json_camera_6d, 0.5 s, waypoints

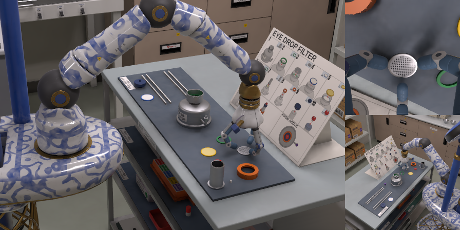R 218 101 1728, -1 87 49, -50 -43 75, 46, tips 0 -31 133, 27 15 132, -27 15 132. Base. Camera 949, 2 -87 -49
{"arm": {"position": [0.218, 0.101, 1.728], "rotation": [-0.867, 0.233, -0.439, -0.497, -0.433, 0.752], "gripper": 0.046, "thumb": [0.000, -0.031, 0.133], "index": [0.027, 0.015, 0.132], "middle": [-0.027, 0.015, 0.132]}, "base": [0.000, 0.000, 0.000]}

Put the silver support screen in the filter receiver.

{"arm": {"position": [0.218, 0.110, 1.733], "rotation": [-0.868, 0.234, -0.439, -0.497, -0.433, 0.752], "gripper": 0.044, "thumb": [0.000, -0.029, 0.133], "index": [0.025, 0.014, 0.132], "middle": [-0.025, 0.014, 0.132]}, "base": [0.000, 0.000, 0.000]}
